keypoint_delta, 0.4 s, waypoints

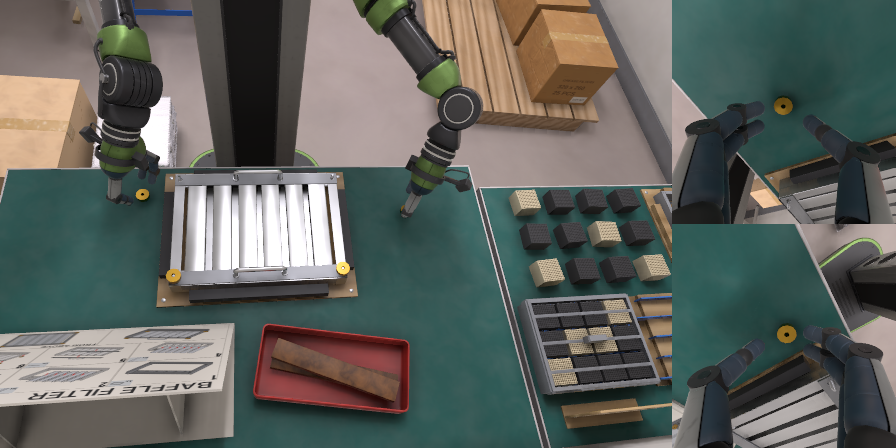R -277 837 480, 0 100 0, 40 0 92, 42, tips 0 -30 145, 12 29 146, -12 29 147. L 275 829 488, -1 100 0, -41 0 -91, 42, tips 0 30 146, 12 -29 147, -12 -29 147. Base. Camera 877, 12 88 45, 99 -14 0

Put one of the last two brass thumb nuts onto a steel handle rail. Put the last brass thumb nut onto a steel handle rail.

R500528501502501501502500501t500499500i500500500m500500500 L500536500500501495503501503t500500500i500500500m500500500 B500500500
